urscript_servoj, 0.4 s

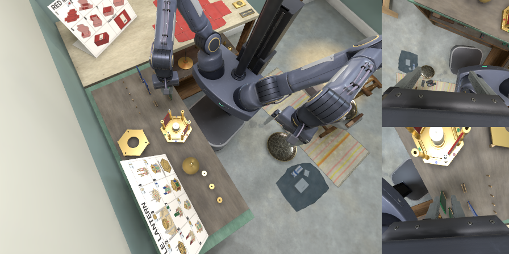R joints 13 21 38 108 -33 68 -18, 399 -145 155, 0 1 -100, 85 -53 0, 26. L joints -26 -20 -21 103 -27 97 3, 266 341 304, 0 0 -100, 0 -100 0, 110. Torso joints 477. Base. Camera 662 223 908, -27 -20 -94, -70 71 5
servoj([0.2248, 0.3642, 0.6601, 1.8851, -0.5806, 1.1828, -0.3064]) # right
rq_move(195) # right
servoj([-0.4533, -0.3474, -0.3662, 1.7966, -0.4740, 1.6984, 0.0550]) # left
rq_move(0) # left
set_torso([0.477])
set_base([0.000, 0.000, 0.0000])

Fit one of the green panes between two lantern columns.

servoj([0.3500, 0.2605, 0.6974, 2.0108, -0.5548, 1.1226, -0.6349]) # right
set_base([0.000, 0.000, 0.0004])
